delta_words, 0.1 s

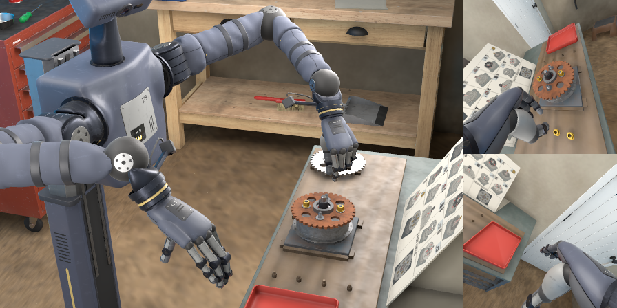R -89 721 933, 0 100 0, 91 0 -42, 96, tips 15 -12 123, 21 106 124, 4 106 125, -13 107 122, -28 104 102. L 218 852 1453, 0 100 1, -25 -1 97, 8, tips 15 -30 124, 15 -64 125, 6 -43 70, -10 -40 65, -21 -39 58. Base. Camera 1826, -2 48 88, 100 4 0

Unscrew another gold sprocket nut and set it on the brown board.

R right 0 L left 14 up 24 near 20 cw 20 tipleft 1 open 1t500500500i500500500m500500502r500500501l500500500 B500500500
